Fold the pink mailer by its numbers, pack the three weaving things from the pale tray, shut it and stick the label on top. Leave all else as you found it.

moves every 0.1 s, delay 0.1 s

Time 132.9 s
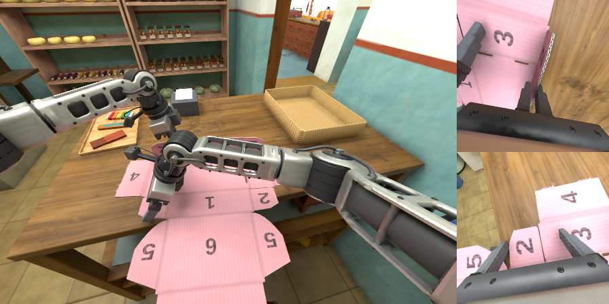C543 R444609316446584496489497599102e545565302 L459598359526596503490499600002e405546298 E500543

hold
L500502500
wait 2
R504488497
R509475491502498499500
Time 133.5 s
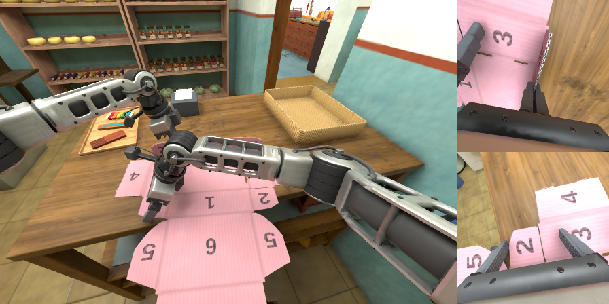C543 R445609315447584497489497599101e545565302 L459598360526596503490500600003e405545298 E500543

R525475492505493501500
R544487497507488502500 L500502499500499500500
R556494502508485503500 L499502500
R560496503509484503500 L499502500500499500500
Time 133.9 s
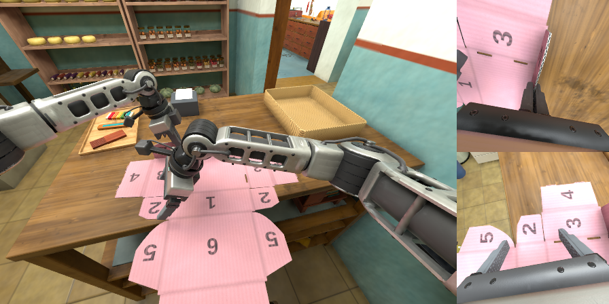C543 R458600313445584497477489597100e556562304 L459598359526596503490500599003e405545298 E500543

R561497503509485503500 L499503500500498500500
R561497503509485502500 L499503499
R560497503509484502500
R560498503509484503500 L499503500
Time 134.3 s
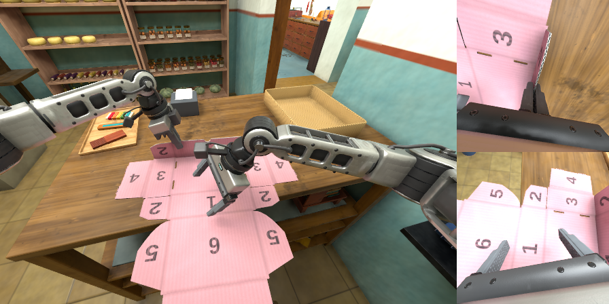C543 R485598314443582496457474587100e582561298 L458598359526596503488500599003e404545297 E500543

R561498503509484503500
R559498504509485502500
R549502503507487503500
R536508502505490504500
